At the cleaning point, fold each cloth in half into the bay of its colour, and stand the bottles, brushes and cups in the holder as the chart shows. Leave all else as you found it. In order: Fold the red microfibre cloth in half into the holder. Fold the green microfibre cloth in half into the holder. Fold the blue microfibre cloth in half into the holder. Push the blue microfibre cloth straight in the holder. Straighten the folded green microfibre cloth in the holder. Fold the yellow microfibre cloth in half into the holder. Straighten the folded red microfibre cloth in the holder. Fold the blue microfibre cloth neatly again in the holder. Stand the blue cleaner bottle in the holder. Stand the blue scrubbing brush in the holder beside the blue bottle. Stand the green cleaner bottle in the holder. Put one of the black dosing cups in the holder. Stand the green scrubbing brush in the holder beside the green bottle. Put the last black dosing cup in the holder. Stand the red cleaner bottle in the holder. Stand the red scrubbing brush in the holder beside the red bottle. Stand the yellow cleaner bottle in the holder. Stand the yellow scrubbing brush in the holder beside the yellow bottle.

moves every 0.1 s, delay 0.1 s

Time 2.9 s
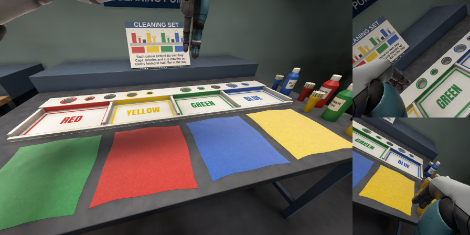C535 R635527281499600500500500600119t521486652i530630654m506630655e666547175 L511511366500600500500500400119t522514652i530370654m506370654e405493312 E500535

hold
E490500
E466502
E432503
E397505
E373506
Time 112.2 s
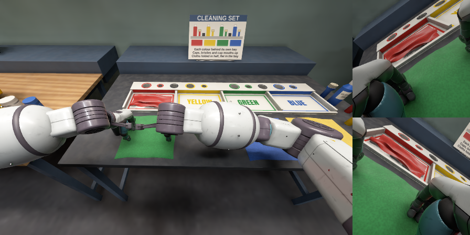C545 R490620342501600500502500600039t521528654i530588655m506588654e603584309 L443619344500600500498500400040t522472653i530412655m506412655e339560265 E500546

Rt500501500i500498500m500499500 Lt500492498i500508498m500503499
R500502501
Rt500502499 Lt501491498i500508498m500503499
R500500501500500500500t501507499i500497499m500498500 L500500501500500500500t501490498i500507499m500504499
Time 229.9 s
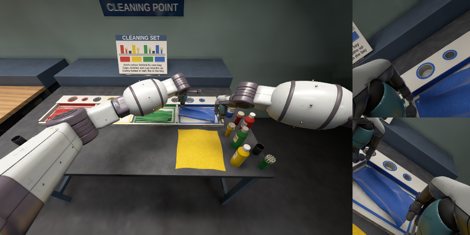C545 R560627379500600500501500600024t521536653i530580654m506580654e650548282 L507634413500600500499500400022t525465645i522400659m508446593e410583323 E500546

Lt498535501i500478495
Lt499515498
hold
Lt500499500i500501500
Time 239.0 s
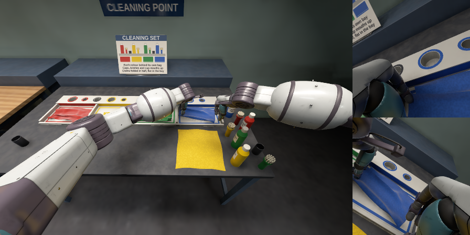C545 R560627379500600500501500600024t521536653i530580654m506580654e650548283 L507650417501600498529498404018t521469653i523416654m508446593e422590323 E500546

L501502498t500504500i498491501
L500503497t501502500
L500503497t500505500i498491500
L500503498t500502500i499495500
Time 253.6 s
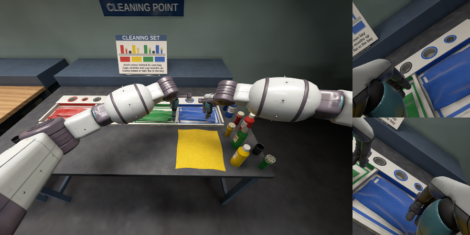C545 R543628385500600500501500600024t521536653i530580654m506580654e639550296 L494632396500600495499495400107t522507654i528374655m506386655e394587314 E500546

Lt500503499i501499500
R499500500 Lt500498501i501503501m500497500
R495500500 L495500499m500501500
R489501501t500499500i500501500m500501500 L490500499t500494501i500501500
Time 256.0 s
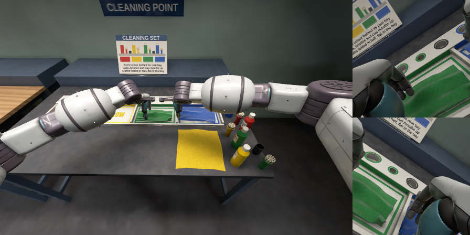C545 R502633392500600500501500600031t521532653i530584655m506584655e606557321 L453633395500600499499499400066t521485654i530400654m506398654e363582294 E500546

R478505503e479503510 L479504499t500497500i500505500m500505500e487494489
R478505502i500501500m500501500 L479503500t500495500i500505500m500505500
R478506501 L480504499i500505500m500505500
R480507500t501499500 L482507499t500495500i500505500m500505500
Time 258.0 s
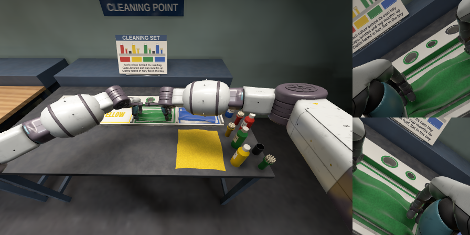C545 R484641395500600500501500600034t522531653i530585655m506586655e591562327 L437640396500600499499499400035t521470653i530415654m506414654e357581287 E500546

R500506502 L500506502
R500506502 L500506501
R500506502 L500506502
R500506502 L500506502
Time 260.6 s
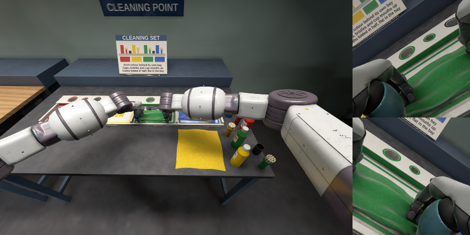C545 R484650397500600500502500600023t522538652i530581654m506583654e588567326 L437649398500600500499500400023t522462652i530419654m506417654e359584287 E500546

Rt499494502i500501502m500498501 L500503500t499508503i500496502m500499501
R500501499t499495501i500503501m500500501 Lt499508503i500497502m500501501
Rt501509498i499494499m500497499 L500501499t499506502i500497501m500500501
Rt502519495i499489497m500494498 Lt501490497i500507498m500504499
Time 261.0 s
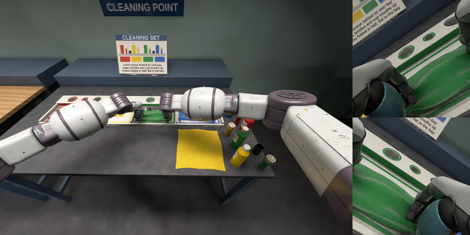C545 R484651397500600500502500600022t522538653i530580655m506580655e588568326 L437650398500600500499500400018t522459652i530422654m506420654e359585287 E500546

Rt502519494i500488496m500493497 Lt502481494i500512496m500507498
Rt501513496i500491497 Lt502482495
Rt500508498i500494498m500496499
Li499506498m500502499
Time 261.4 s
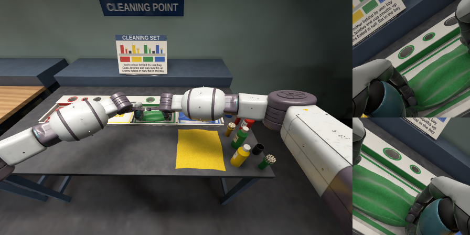C545 R484651397500600500502500600000t523552649i530572652m506574652e588568326 L437650398500600500499500400001t523449650i530429652m506426652e359585287 E500546

Ri500493498 Li499507498m500503499
Rt500508497i500491498m500497500 Lt500491496i499508498
Rt500506498i500492498 Lt500492497m500502500
Rt500505498i500494498m500498500 Li500507498
Rt500503500i500495499 Lt500493498
Rt500499501i500498500m500501501 Lt500495499i500505499m500501500
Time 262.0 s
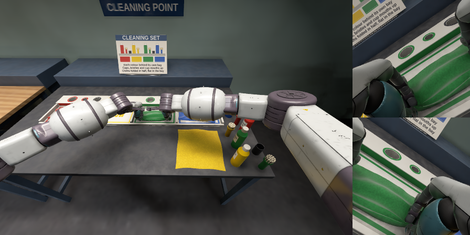C545 R484651397500600500502500600000t522552650i530572653m506571653e588568326 L437650398500600500499500400000t523449650i530429653m506428652e359585287 E500546

Rt500505499i499494499m500499500 Lt501490497i500508498m500503500
Rt501511496i499491497m501496499 Lt501488496i500509497m500503499
Rt501513495i499490496 L500500500t501487495i500510497m500504499
R500500500i500489496m500496498 Lm500504499
R500499500
Rm500497499 L500500500i499511496
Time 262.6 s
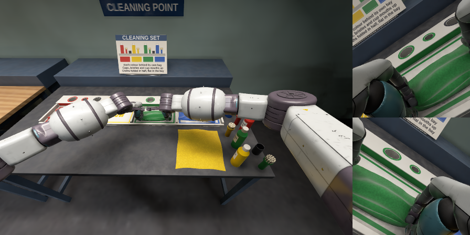C545 R484651397500600500502500600000t522552651i529571654m506569653e588568326 L437650398500600500499500400000t523449651i530430653m506429653e359585287 E500546

Lt501486495
hold
Rm500497499 L499500500m500503499
Rt501513495
Lm500504499
hold
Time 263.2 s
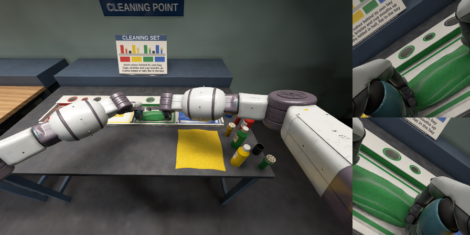C545 R484651397500600500502500600000t522552651i530571654m506569653e588568326 L437650398500600500499500400000t522449651i529429654m506430653e359585287 E500546

R500496501 L500496501
R500490502 L501490502i500512496
R500482504500499500500 L500482504
R500476505 L500476505t501485495
R500471506e503483503 L500471506
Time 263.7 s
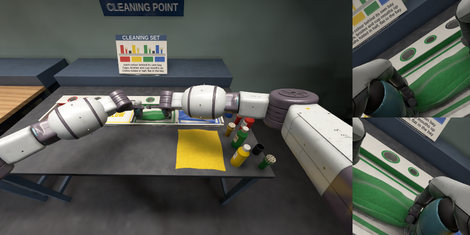C545 R484648398500600500502500600000t522552651i530571654m506569653e589566326 L437647399500600500499500400000t522449651i529430654m506431653e359583287 E500546

R500469505e502481503 L500470505
R500470505e502482503 L500471505i500513495m501504498
R500470506e501484503 L500470506t502485494
R500472505499500500500e501485503 L501470505
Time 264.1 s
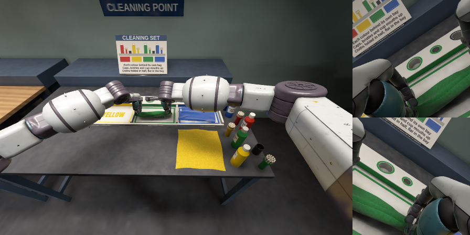C545 R484635400500600500501500600000t522552651i530571654m506569653e590560328 L437635401500600501499501400000t522449652i530430654m506431653e358579290 E500546

R500470506e501484502 L500470505
R500470506e500485502 L500470505
R500470506e500485502 L500471505
R500471505e500485502 L500471505
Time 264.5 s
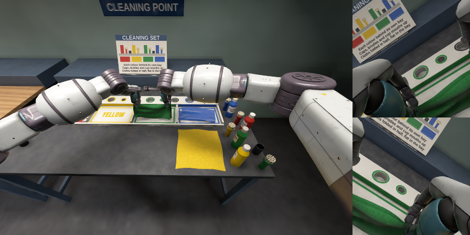C545 R484623403500600500501500600000t522552651i530571654m506569653e590554328 L437622403500600500499500400000t522449652i530430654m506431653e358575292 E500546

R500471505e500484502 L500471505
R500473505 L500473505
R500481503 L500480503
R500488502 L500489502
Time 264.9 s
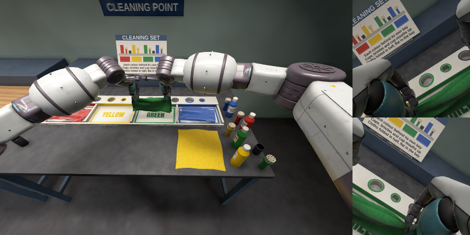C545 R484612405500600500501500600000t522552651i530571654m506569653e590547329 L438611405500600500499500400000t522449652i530430654m506431653e359571295 E500546

L500496501
hold
hold
hold
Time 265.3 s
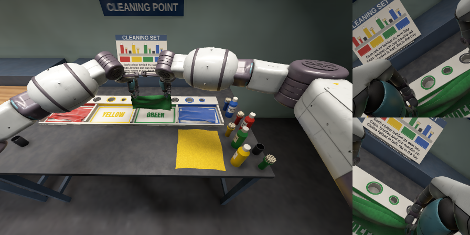C545 R484609405500600500501500600000t522552651i530571654m506569653e590546329 L438608405500600500499500400000t522449652i530430654m506431653e359570295 E500546

R500500500
hold
hold
hold
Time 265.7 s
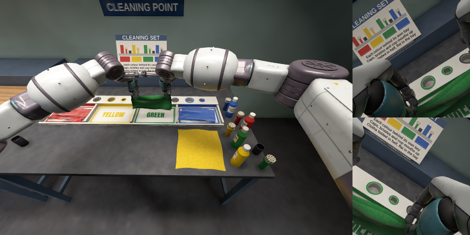C545 R484609405500600500501500600000t522552651i530571654m506569653e590546329 L438608405500600500499500400000t522449652i530430654m506431653e359570295 E500546

hold
hold
hold
hold
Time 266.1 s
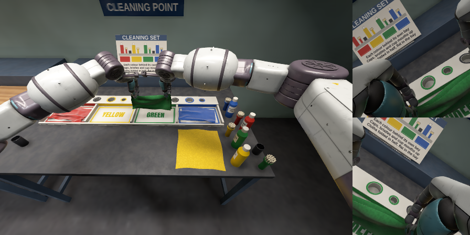C545 R484609405500600500501500600000t522552651i530571654m506569653e590546329 L437608405500600500499500400000t522449652i530430654m506431653e359570295 E500546

hold
hold
R500500499 L500500499
R500501493 L500501493
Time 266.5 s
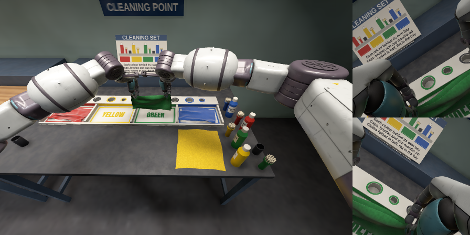C545 R484609405500600500501500600000t522552651i530571654m506569653e590546329 L437608405500600500499500400000t522449652i530430654m506431653e359570295 E500546

R501502485 L500502485
R502504474 L500503474
R502504466e513501495 L501504466
R502505462e513500495 L500505462499501500500
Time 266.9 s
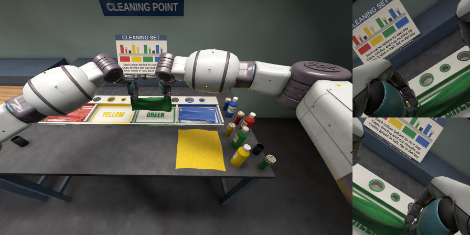C545 R484610399500600500501500600000t522552651i530571654m506569653e592547328 L438609400500600500499500400000t522449652i530430654m506431653e357570292 E500546

R501505462e511501495 L501506461
R501509462500500499500e510505495 L500507462
R501509463e509505496 L500508463
R501511463e507506497 L500511463
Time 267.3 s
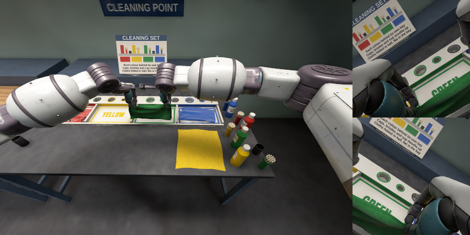C545 R485612385500600501501499600000t522552651i530571654m506569653e597549326 L438611385500600500499500400000t522449652i530430654m506431653e350570284 E500546

R500512463e506507497 L500512463
R500513464e505508497 L500512464
R500513465e505509497 L500512465
R500512472e503508498 L500512471
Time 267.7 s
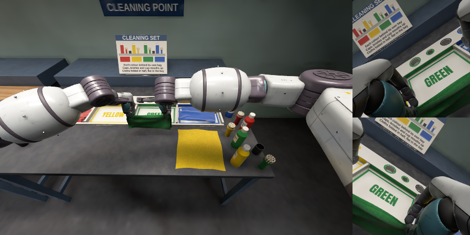C545 R485617370500600501501499600000t522552651i530571654m506569653e600551325 L438616370500600500498500400000t522449652i530430654m506431653e344570275 E500546

R500508479e501505499 L499508479
R500505489e501502500 L500505489
hold
hold
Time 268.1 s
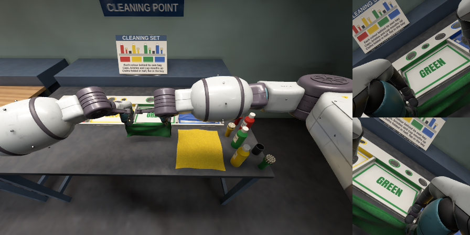C545 R485620360500600500501500600000t522552651i530571654m506569653e600554324 L438619361500600500498500400000t522449652i530430654m506431653e341569269 E500546

hold
hold
R500502503 L499502504
R500505508499500500500 L500506509499500500500
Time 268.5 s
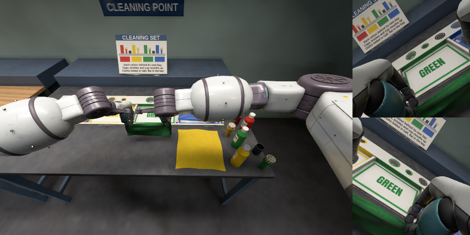C545 R485620360500600500501500600000t522552651i530571654m506569653e600554324 L438619361500600499498499400000t522449652i530430654m506431653e341569269 E500546

R500509515498500500500 L500510515498500500500
R500512520497500501500 L501512519498499500500
R500512521497500501500 L500512521497499500500
R500511521497500500500e496502501 L500512521
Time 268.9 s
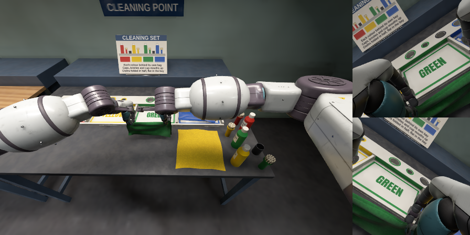C545 R485623365500600498501502600000t522552651i530571654m506569653e600555324 L438622366500600497499497400000t522449652i530430654m506431653e344572272 E500546

R500510521497500500500e495500502 L500510522497500500500
R500510522497500500500e495501502 L500510522497500500500
R500510522497500500500e495503502 L500510523497500500500
R500509524497500501500e494503502 L500510523497500500500
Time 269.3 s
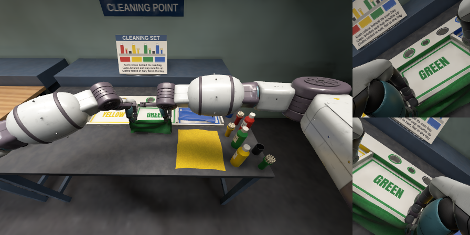C545 R485628374500600493501507600000t522552651i530571654m506569653e598556325 L438627374500600493499493400000t522449652i530430654m506431653e348574278 E500546

R500509523497500501500e494503502 L500509523497500500500
R500510523497500500500 L500509522497500500500
R500509522498500500500 L500509522
R500510522 L500511522499500500500e511502514
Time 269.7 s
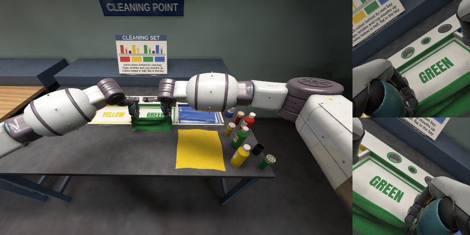C545 R485632383500599488501512599000t522552651i530571654m506569653e595557326 L438631383500599488499488401000t522449652i530430654m506431653e353576284 E500546

R500511521499500500500 L500512522
R500511522 L501511522499500501500
R500510522e491503502 L500510522
R501511521500500501500e491502502 L500510522500500500500
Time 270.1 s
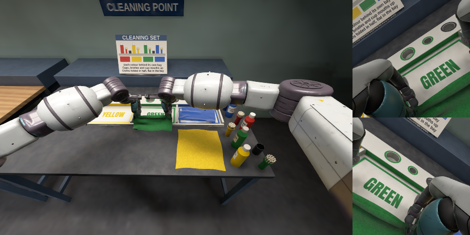C545 R485636391500599485501515599000t522552651i530571654m506569653e591559327 L438635392500599486499486401000t522449652i530430654m506431653e358578290 E500546

R500511521501500501500 L500511521501500500500
R501512521502500500500 L500512520502500500500
R500512521503500500500 L500512520503500500500
R500510520503500500500 L500510520504500500500
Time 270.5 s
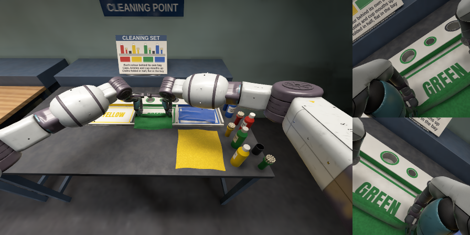C545 R485641400500599486501514599000t522552651i530571654m506569653e587561328 L438640401500599486499486401000t522449652i530430654m506431653e363580295 E500546

R500508516503500500500 L501509517
R501506512 L499506512503500500500
R500504506 L500503506
R499501502 L500501502
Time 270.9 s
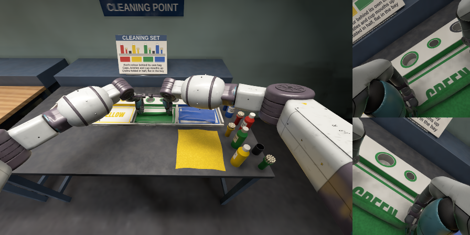C545 R485644407500599489501511599000t522552651i530571654m506569653e584564328 L438643408500599489499489401000t522449652i530430654m506431653e366582297 E500546

R500500500501500500500
hold
hold
hold
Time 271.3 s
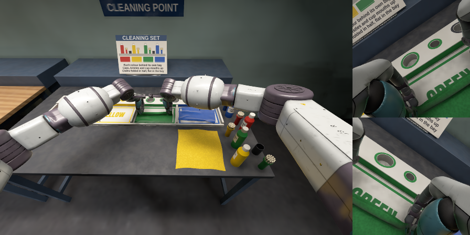C545 R485645408500599490501510599000t522552651i530571654m506569653e584564329 L438644408500600490499490400000t522449652i530430654m506431653e367583297 E500546

R500501501 L500501501
R500502503 L500503503499500500500
R500504504 L501504504
R501504505e498499501 L501504505
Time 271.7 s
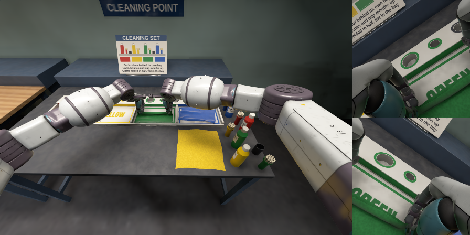C545 R485645409500599490501510599000t522552651i530571654m506569653e584564329 L438644409500599490499490401000t522449652i530430654m506431653e367583297 E500546

R501504505500501501500e498499501 L501504505
R501503505 L501504504499500500500
R500504504499500500500 L501503504
R501504505 L501504505
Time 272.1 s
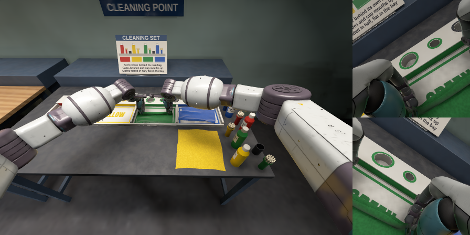C545 R486647410499599490501510599000t522552651i530571654m506569653e583564329 L439646411500599488499488401000t522449652i530430654m506431653e369583298 E500546

R500504505 L501504505499500500500
R501504505 L500504505
R501504505499500500500 L500503505
R501503506 L500503505499500500500
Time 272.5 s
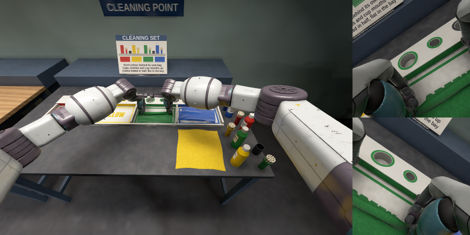C545 R486649412500599489501511599000t522552651i530571654m506569653e581565329 L439648413500599487499487401000t522449652i530430654m506431653e371584300 E500546

R500504505499500500500 L500503505
R500504505499501500500 L500504505499500500500
R500504505 L500504505499500500500
R500503506499500500500 L500504505
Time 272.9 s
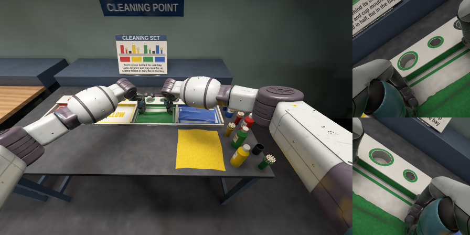C545 R486650414500599487502513599000t522552651i530571654m506569653e579566329 L439649415500599486499486401000t522449652i530430654m506431653e373584301 E500546

L499502504499500501500
hold
L500500500500500500500
hold
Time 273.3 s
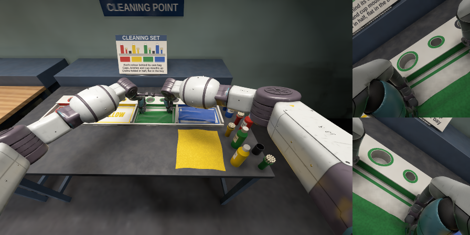C545 R486651415500599486501514599000t522552651i530571654m506569653e578567330 L439649416500599485499485401000t522449652i530430654m506431653e374584303 E500546

R500500500
hold
R500500501501500500500 L500501501501500500500
R500500502503500500500 L500500502504500500500
R500500503505500500500 L500500502506500500500
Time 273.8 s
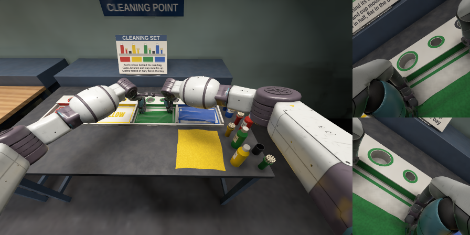C545 R486651416500599486501514599000t522552651i530571654m506569653e578567330 L439650416500599485499485401000t522449652i530430654m506431653e374584303 E500546

R500499503506499500500 L499500502507500500500e493500495
R499499502505499500500 L499501502505500500500
L500501502503500500500
hold
